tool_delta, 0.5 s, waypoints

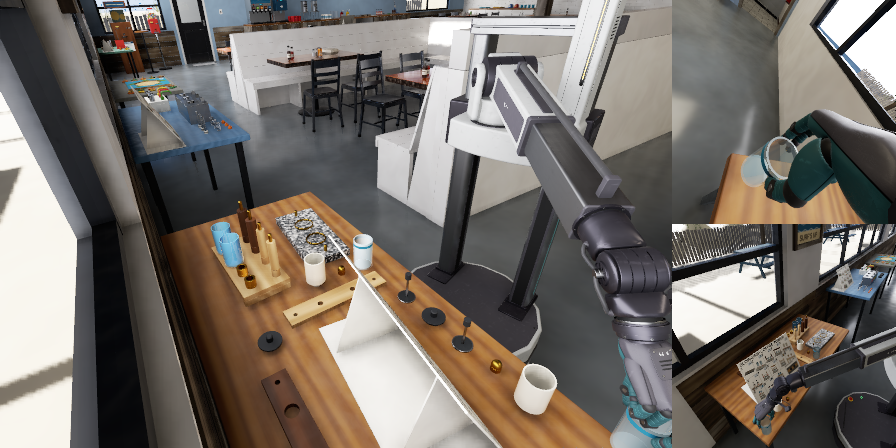R 447 557 300, 0 100 0, 11 0 -99, 48, tips 15 16 122, 24 80 123, 6 77 123, -8 28 67, -17 30 59. Base. Camera 683, -2 53 85, 100 4 0

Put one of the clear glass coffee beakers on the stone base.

R459439422500500500485t501517496i499493499m500492497r500500497l500501500
